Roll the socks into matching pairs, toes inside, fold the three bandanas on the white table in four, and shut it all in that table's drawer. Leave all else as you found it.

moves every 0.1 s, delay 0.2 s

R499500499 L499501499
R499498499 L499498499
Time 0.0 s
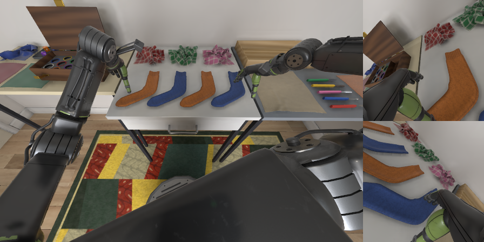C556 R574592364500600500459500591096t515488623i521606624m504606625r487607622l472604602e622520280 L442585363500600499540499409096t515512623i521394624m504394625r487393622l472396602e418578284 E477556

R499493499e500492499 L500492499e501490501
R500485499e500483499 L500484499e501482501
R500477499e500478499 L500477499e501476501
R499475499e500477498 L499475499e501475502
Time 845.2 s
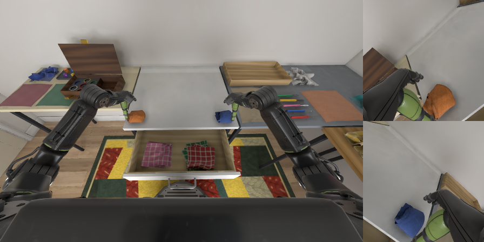C555 R564619356499600505490495599096t515488623i521605625m504606625r488607622l472604602e608602271 L435618356501600505492505400096t515512623i521394624m504394625r488393622l472396602e393597269 E500555

R501500499 L501500499
hold
R501500499
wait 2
R500506502500501500500 L501506501499499500500
R500512505499502499500 L503513503498498500500
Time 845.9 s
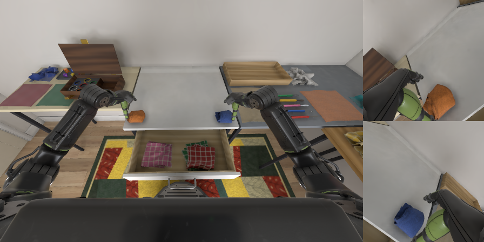C555 R564619356499600505490495599096t515488623i521605625m504606625r488607622l472604602e608602271 L436618356501600505492505400096t515512623i521394624m504394625r488393622l472396602e393597269 E500555

R499517507498502499500 L504518504498498501500
R499518507498502500500 L504520504498498501500
R500522504498502500500 L503524502497498501500
R500524502498501500500 L502526501
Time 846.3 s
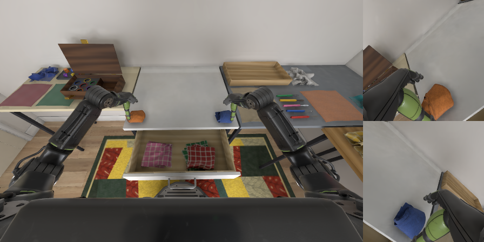C555 R564623358500600503492497600096t515488623i521605625m504606625r488607622l472604602e606603272 L437623358500600503494503400096t515512623i521394624m504394625r488393622l472396602e395599270 E500555

R500524500 L501524500499499500500
R500522499 L501522499
R500520499 L501519499
R500516499 L500516499
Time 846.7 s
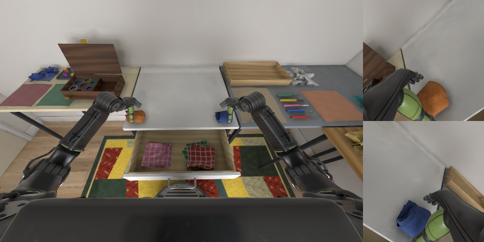C555 R564633360500600500494500600096t515488623i521605625m504606625r488607622l472604602e604605271 L438633358500600500496500400096t515512623i521394624m504394625r488393622l472396602e398602270 E500555

R500510499 L500509500
hold
hold
hold
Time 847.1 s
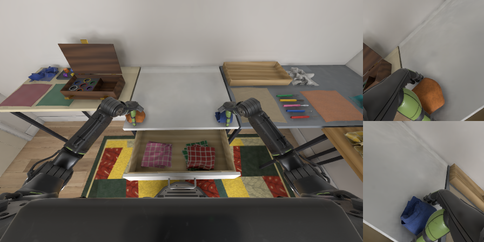C555 R564640360500600500494500600096t515488623i521605625m504606625r488607622l472604602e603607270 L438639358500600500496500400096t515512623i521394624m504394625r488393622l472396602e399604269 E500555

hold
Rt500505502i500495501m500494500r500494500l500496502 Lt500490501i500505501m500506500r500506500l501504503
Rt500512502i500488501m500488500r500488500l501491505 Lt500484501i500512501m500512500r500512500l501509505
Rt500511501l501490505 Lt500485501i500514501m500512500
Rt500512500i500493499m500488500r500489500l500489504 Lt500487500i500511500m500512500r500511500l500507503
Rt500507500i500493499m500488500r500489500l500490503 Lt500487500i500511500m500512500r500511500l500510503
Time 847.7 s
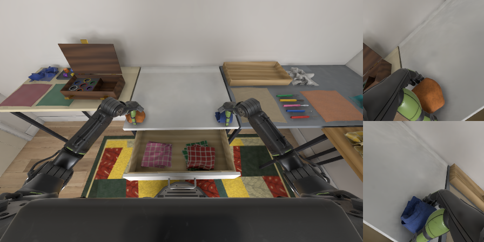C555 R564640360500600500494500600088t515494624i521595627m504598625r488598622l472597606e603607269 L438639358500600500496500400082t515500624i521404626m504402625r488402622l472401605e399604269 E500555

Ri500490500m500488500r500489500l500492501 Lt500493500i500511500m500512500r500511500l500509502
Rt500503498i500489500m500490500r500490500l500495500 Lt500494500i500504500m500506500r500510500l500509501
Rt500508499i500496500m500495500r500495500l500496500 Lt500493500i500501500m500501500
Rt500510500i500496500m500497500r500496500 Lt501485499i500503500m500501500l500504500
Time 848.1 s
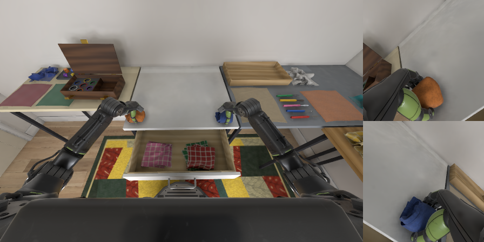C555 R564640360500600500494500600066t515504625i521585626m504584626r488585622l473585609e603607269 L438639358500600500496500400056t515488624i521417626m504417625r488415622l472413609e399604269 E500555

Rt500505500i500496499m500497499r500493500l500493500 Lt501481497i499508499m500503499r500502500
Rt500510500i500491499m500494499r500492500l500492500 Lt501484497i499509499m500505499r500503500l500503500
Rt501515499i500488499m500492499r500492500l500492500 Lt500492498i500507499m500506499r500506500l500506500
Rm500493499r500494500l500495500 Lt500499500m500505500r500507500l500507500
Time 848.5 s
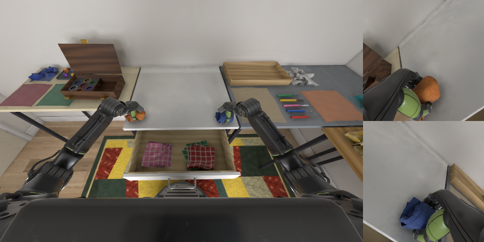C555 R564640360500600500494500600052t515512624i521579625m504579625r488578622l473579609e603607270 L438639358500600500496500400037t516472623i521422625m504419625r488420622l472418609e399604269 E500555

Rt500507499i500494500m500493500r500493500l500494500 Lt500503501i500501500
Ri500496500m500494500r500492500l500492500 Lt500504502r500504500l500504500
Rt499499500m500495501r500493500l500493500 Lt500504502m500501501
Rt500499500m500496500r500494500l500494500 Lt500503501i500499501r500502500
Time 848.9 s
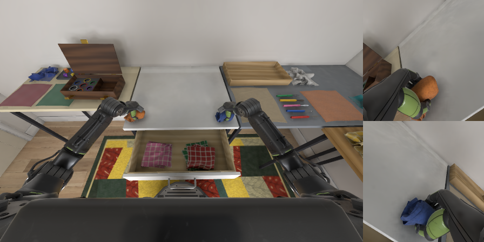C555 R564640360500600500494500600030t516525624i521568625m504570624r488569622l473571609e603607270 L438639358500600500496500400030t516470622i521426625m504424624r488427622l472425609e399604269 E500555

Rt500499500l500496500 Lr500502500l500502500
Rt500499500m500498500r500497500 Li501500500m500501500
Rl500498500 Li500501500
Rt500499500 Lt500501500
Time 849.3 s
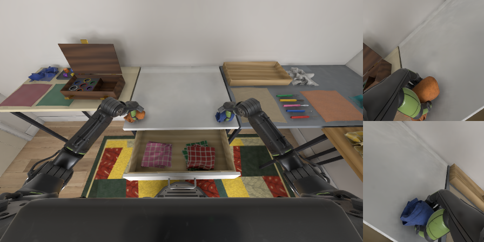C555 R564640360500600500494500600029t515523624i521566625m504565625r488562622l473563609e603607270 L438639358500600500496500400034t515474624i521425626m504425625r488430622l472428609e399604269 E500555

hold
Rr500499500
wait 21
R500499499 L500499499
R500497499 L500498499
R500496500 L500496499
R500495500 L500495499
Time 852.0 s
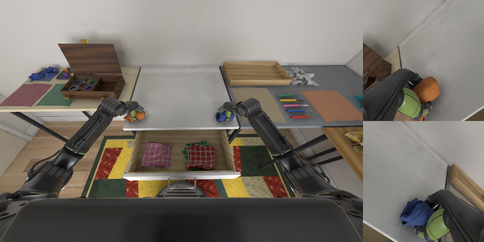C555 R564639360500600500494500600030t515521624i521566625m504565625r488560622l473562609e603607270 L438639358500600500496500400034t515475624i521426626m504426625r488430622l472428609e399604269 E500555

R500494499 L500493499
R500493499 L500492499
R500492499 L500492499
R500492499 L500493500
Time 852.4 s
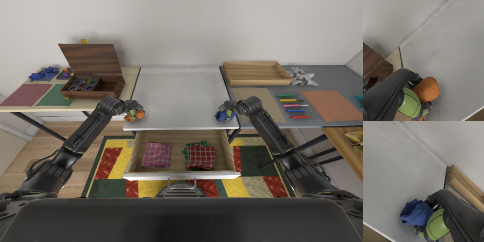C555 R564637360500600500494500600030t515521624i521566625m504565625r488560622l473562609e603607270 L438636358500600500496500400034t515475624i521426626m504426625r488430622l472428609e399603269 E500555

R501493499 L499493500
R501494499 L500494499
R500496499 L500496499
R499497499 L500497499
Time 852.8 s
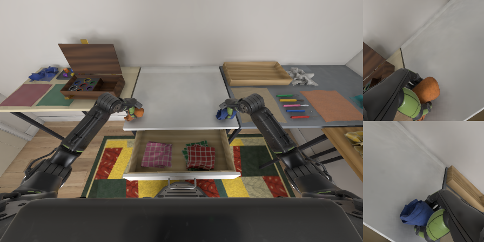C555 R564633360500600500494500600030t515521624i521566625m504565625r488560622l473562609e603606271 L438633358500600500496500400034t515475624i521426626m504426625r488430622l472428609e398602270 E500555

hold
hold
hold
R499500499
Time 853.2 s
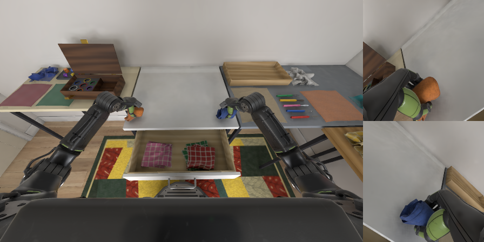C555 R564632360500600500494500600030t515521624i521566625m504565625r488560622l473562609e604605272 L438632358500600500496500400034t515475624i521426626m504426625r488430622l472428609e398602270 E500555

R494498498
R487496496501500500500
R484495495
R483495494501500500500
R481494494501499500500
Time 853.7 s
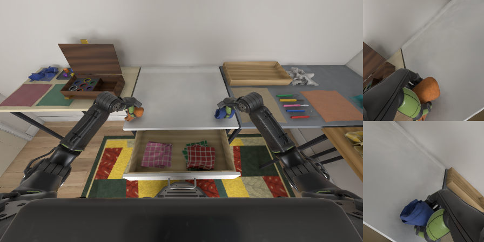C555 R560631359500600501494499600030t515521624i521566625m504565625r488560622l473562609e602606272 L438632358500600500496500400034t515475624i521426626m504426625r488430622l472428609e398602270 E500555

R480494493502499500500
R479495492
R477496491502500500500
R475498491502499500500
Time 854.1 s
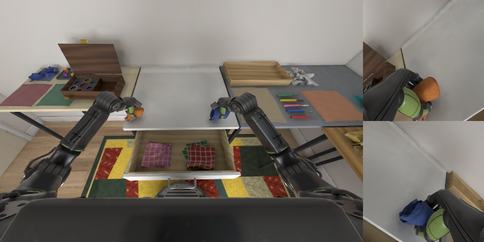C555 R552628356500600503493497600030t515521624i521566625m504565625r488560622l473562609e599608274 L438632358500600500496500400034t515475624i521426626m504426625r488430622l472428609e398602270 E500555

R473500489502499500500
R472500488502500500500
R471501486503500500500
R470502484503499500500
